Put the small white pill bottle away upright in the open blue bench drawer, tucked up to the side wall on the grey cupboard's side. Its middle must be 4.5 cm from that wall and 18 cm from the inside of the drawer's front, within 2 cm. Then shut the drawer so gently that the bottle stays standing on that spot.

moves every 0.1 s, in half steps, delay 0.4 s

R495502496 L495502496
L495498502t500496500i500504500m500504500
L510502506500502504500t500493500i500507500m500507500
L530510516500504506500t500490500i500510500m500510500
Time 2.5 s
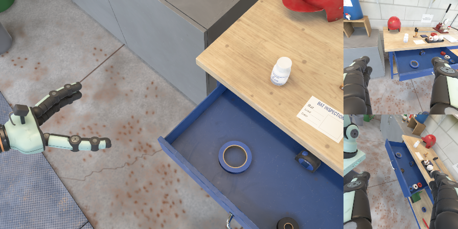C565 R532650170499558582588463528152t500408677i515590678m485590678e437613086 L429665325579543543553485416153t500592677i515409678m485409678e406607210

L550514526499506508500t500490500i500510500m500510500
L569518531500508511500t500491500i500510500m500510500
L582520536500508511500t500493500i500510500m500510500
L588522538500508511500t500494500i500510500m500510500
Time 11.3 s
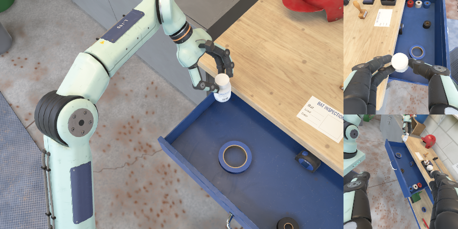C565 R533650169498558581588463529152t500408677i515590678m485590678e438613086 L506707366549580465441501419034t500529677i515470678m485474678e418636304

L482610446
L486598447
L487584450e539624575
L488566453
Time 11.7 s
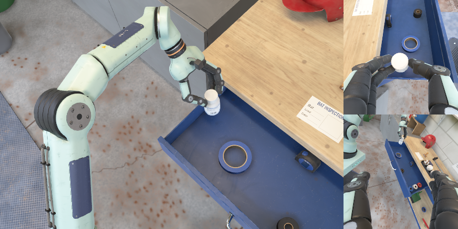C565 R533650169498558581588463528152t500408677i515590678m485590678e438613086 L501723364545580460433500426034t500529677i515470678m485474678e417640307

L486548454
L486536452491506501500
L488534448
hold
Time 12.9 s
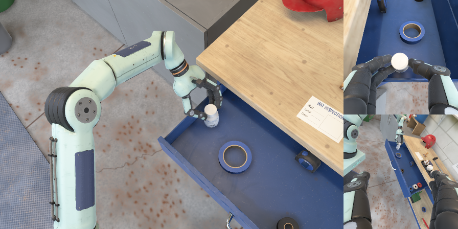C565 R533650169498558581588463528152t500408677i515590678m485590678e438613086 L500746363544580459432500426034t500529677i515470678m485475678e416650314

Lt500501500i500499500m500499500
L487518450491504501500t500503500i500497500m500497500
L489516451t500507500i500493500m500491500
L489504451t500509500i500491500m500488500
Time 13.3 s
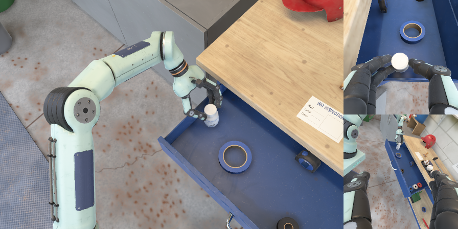C565 R533650169498558581588463528152t500408677i515590678m485590678e438613086 L500746363545580460433500426038t500531677i515469678m485473678e416650314

L489488451t500508500m500490500
L485466449i500497500
L479448449490504503500
L463444451491498501500
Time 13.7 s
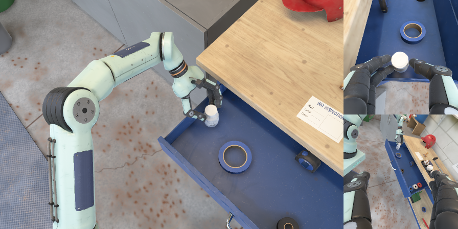C565 R533650169498558581588463528152t500408677i515590678m485590678e438613086 L500746363545580461434500425044t500534677i515465678m485470678e415649314

L450452453491494501500
L451470455489494500500
L463488458489496500500
L476504463
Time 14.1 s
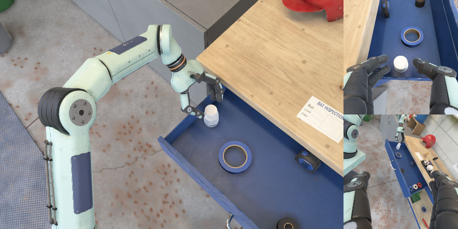C565 R533650169498558581588463529152t500408677i515590678m485590678e438613086 L500735364546580461435501424060t500542677i515459678m485460678e415644310

hold
hold
hold
hold
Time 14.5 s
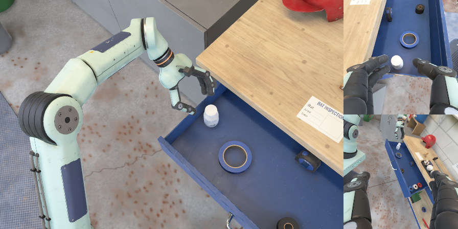C565 R533650169498558581588463529152t500408677i515590678m485590678e438613086 L493724362549580465441501419060t500542677i515459678m485460678e412634302

L488512465
L485512462t500496500i500504500m500503500
L479508460496500500500t500493500i500507500m500507500
L469504452496498499500t500490500i500510500m500510500
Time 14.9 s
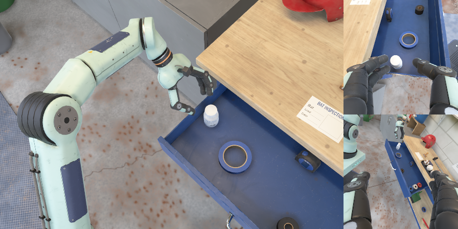C565 R533650169498558581588463528152t500408677i515590678m485590678e438613086 L492725362549580464441500419060t500542677i515459678m485460678e412635302

L457498438496494499500t500489500i500511500m500511500
L446496430499490497500t500489500i500512500m500511501
L435494419499488497500t500489500i500512500m500511500
L428496410498488499500t500494500i500506500m500505500
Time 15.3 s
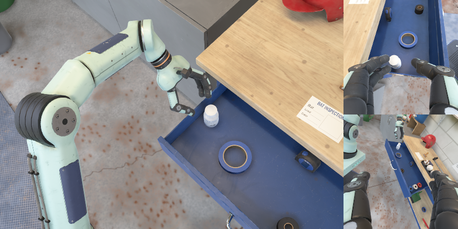C565 R533650169498558581588463529152t500408677i515590678m485590678e438613086 L490725359549580466442500418047t500535677i515466678m485466678e411631299

L424498404498488499500t500495500i500506500m500505500
L424498404498488499500t500497499i500502499m500502499
L421498405497486501500t500499500i500501500m500501500
L423504406497486501500t500499500i500501500m500501500
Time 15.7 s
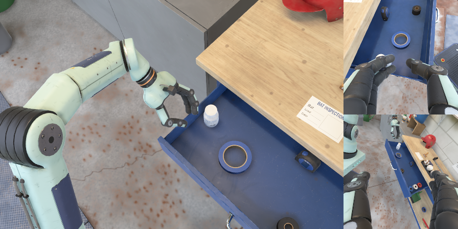C565 R533650169498558581588463529152t500408677i515590678m485590678e438613086 L481725347552580471450501413023t500523677i515478678m485477678e411622287

L428516408500488500500t500496499i500503499m500503499e482504512
L433536412501490498500t500499500i500501500m500502500
L440562417498488499500
L454580435497486501500
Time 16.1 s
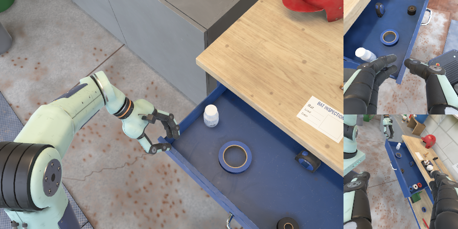C565 R533650169498558581588463529152t500408677i515590678m485590678e438613086 L465726325556580480466500406018t500520677i515481678m485480678e420610261

L472592457499490502500
L482598469499492502500
L491598479501494503500
L504584491501496503500
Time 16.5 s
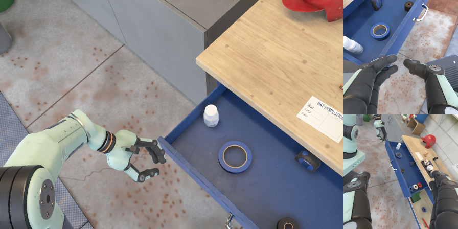C565 R533650169498558581588463529152t500408677i515590678m485590678e438613086 L456737310560579487478501403015t500519677i515482678m485482678e418608257

L520556510502500501500
L528532522504502500500
L524512522503500499500
L519502518501498498500
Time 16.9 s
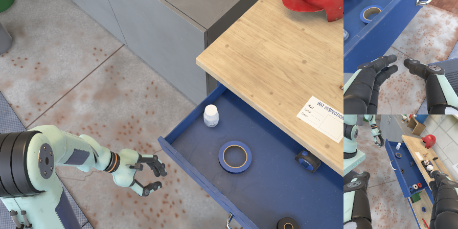C565 R533650169498558581588463529152t500408677i515590678m485590678e438613086 L456756306560579491485500401015t500519677i515482678m485482678e413613271

L515500517501496498500
L520502521501494496500
L532502529501490492500
L545504543502490490500i500491502e495558580
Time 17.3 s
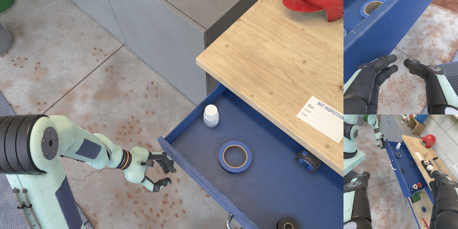C565 R533650169498558581588463528152t500408677i515590678m485590678e438613086 L463761312560579492487500401015t500519677i515482678m485482678e411619282

R500504494 L559504553501488487500i500487503
L565504559501484486500i500483505
L566504562503482486500i500479506
L566504562503480486500i500476507
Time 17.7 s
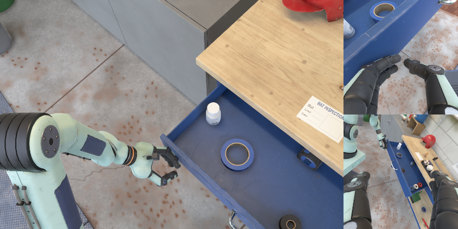C565 R533650169498558581588463528152t500408677i515590678m485590678e438613086 L470762319564577499498499400009t500519677i515494674m485482678e410621285

L566502562504478484500i500474507
R499504491 L566502562504476484500i500473507
L568502563502476484500i500475506e522582586
L568502563503476486500i500476505e528584582
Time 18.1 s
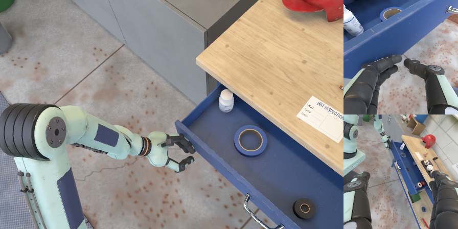C565 R533650169498558581588463528152t500408677i515590678m485590678e438613086 L483762331570571508511500401009t500519677i515494674m485482678e410625291

L566500567505476487500i500475506
L569500565506476485500i500474506
L570500568508474486500i500475506
L568500567508474486500i500475506
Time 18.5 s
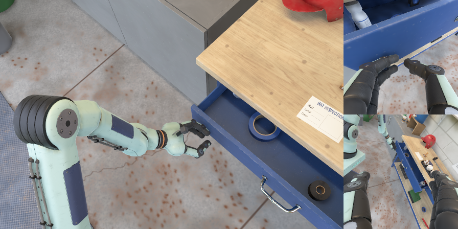C565 R533650169498558581588463528152t500408677i515590678m485590678e438613086 L497762344574563522528500404012t500519677i515487676m485482678e413632299

L566500567508476486500
L560498562507478488500i500476506e564590557
L551498552505480491500e558584548
L538498540505486493500
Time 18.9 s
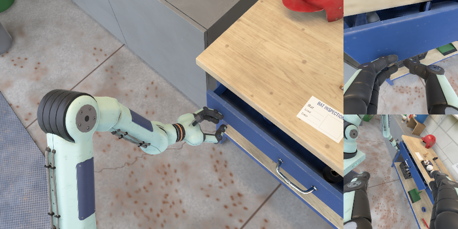C565 R533650169498558581588463528152t500408677i515590678m485590678e438613086 L513763360574554540547501412015t500519677i515483677m485482678e422640306

L527498530504492495500i500483504
L520496527i500486504
L518496526i500488504
L518496524i500489504
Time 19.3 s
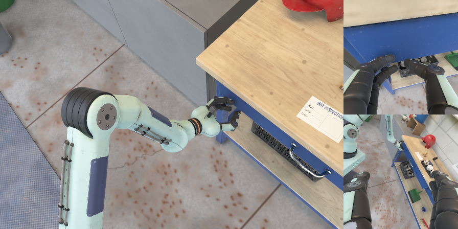C565 R533650169498558581588463528152t500408677i515590678m485590678e438613086 L524763370572548551558500418019t500519677i515475679m485482678e430646310

L517496524i500490503
L515496521i500492502
L512498518i500496501
L516496513i500495502
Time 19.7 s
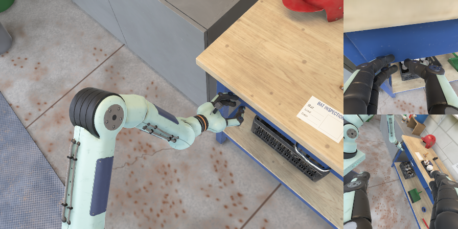C565 R533650169498558581588463528152t500408677i515590678m485590678e438613086 L527763373571547552559500419018t500519677i515476680m485482678e432648310

L518496505501502498500i500493503
L522494493
Li500485507
Li500484508
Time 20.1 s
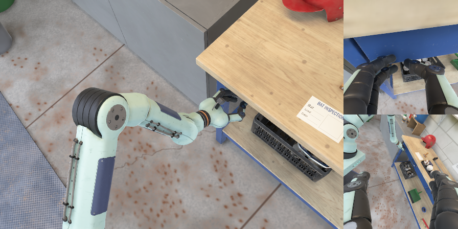C565 R533650169498558581588463529152t500408677i515590678m485590678e438614086 L528763379570547554561501421015t500519677i515483677m485482678e433649311

L521500485t500504500i500479508m500497500
L513502477t500507500i500473507m500494500
L500502466t500510500i500467507m500491500
L478502453497508501500t500511500i500464504m500489500e504546529
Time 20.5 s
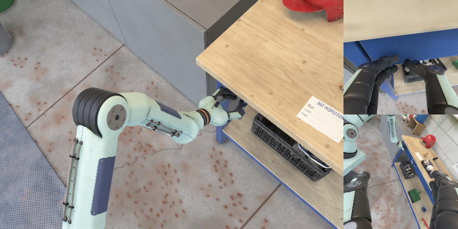C565 R533650169498558581588463528152t500408677i515590678m485590678e438613086 L528762379570546555562501421013t500519677i515486675m485482678e433649311

R498504493 L447502447499508504500t500511500i500468500m500488500e487534527
R496504494 L428488448498512506500t500511500i500496497m500488500
R497504492 L424480443495520509500t500511500i500506497m500489500
R497504490 L431474441494526510500t500511500i500507498m500489500
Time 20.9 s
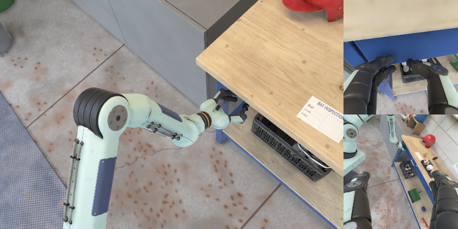C565 R533650169499558581589463528152t500408677i515590678m485590678e438613086 L528763372571547552559500419042t500529677i515458682m485473678e433647310

L439474446493528512500t500511500i500499499m500489500
L449476454494526510500t500509500i500496500m500490500
L461482463496520509500i500496500m500494500e474524524
L474488473497516507500e484536535
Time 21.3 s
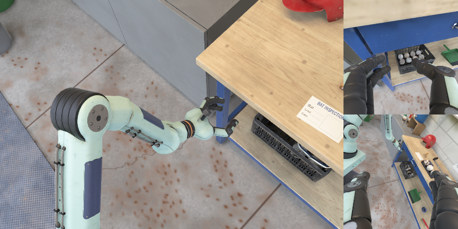C565 R533650169498558581588463529152t500408677i515590678m485590678e438613086 L513759361574553542549500413064t500543677i515454678m485459678e422638304

L484492481
hold
L497500490498504499500
hold
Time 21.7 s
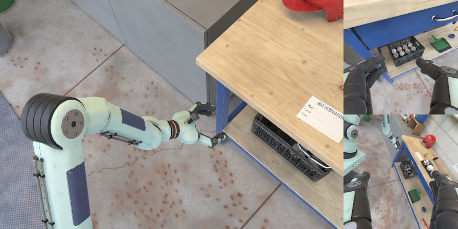C565 R533650169498558581588463529152t500408677i515590678m485590678e438613086 L505756353575559530537501407079t500551677i515450678m485450678e416632299

hold
hold
hold
hold
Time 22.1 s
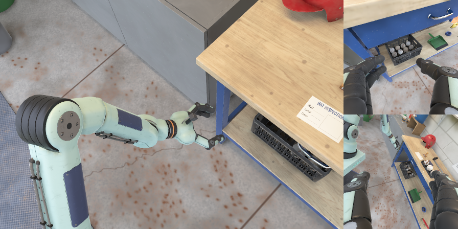C565 R533650169498558581588463528152t500408677i515590678m485590678e438613086 L504755352575561527534500406080t500552677i515450678m485450678e415630297

L500500494
L501500492
hold
hold
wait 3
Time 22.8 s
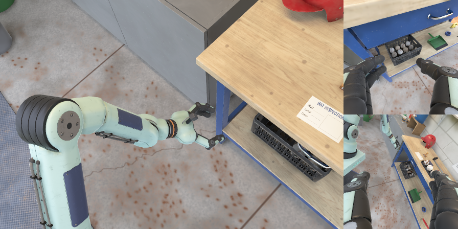C565 R533650169498558581588463528152t500408677i515590678m485590678e438613086 L504755352575561527534500406080t500552677i515450678m485450678e415630297

hold
hold
hold
hold
